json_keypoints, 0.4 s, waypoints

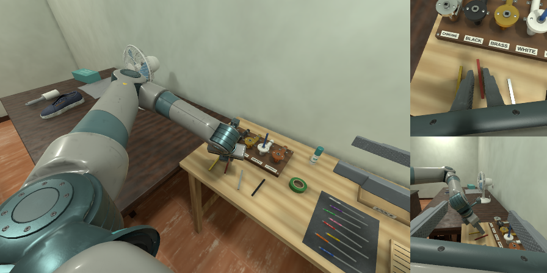R 497 -16 346, 13 99 -7, 98 -14 -13, 128. L 563 306 53, 48 20 -85, 37 -93 0, 20. Camera 119 55 600, 58 49 -65, 65 -76 0
{"right": {"points": [481.2, -135.0, 354.6, 424.8, -5.8, 355.7, 570.0, -27.0, 336.4]}, "left": {"points": [505.2, 282.3, 155.6, 570.6, 287.3, 53.2, 555.8, 324.2, 53.3]}}

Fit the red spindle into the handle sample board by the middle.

{"right": {"points": [481.5, -134.8, 354.3, 425.1, -5.6, 355.4, 570.3, -26.8, 336.2]}, "left": {"points": [509.7, 283.8, 117.7, 575.2, 288.9, 15.3, 560.3, 325.7, 15.3]}}
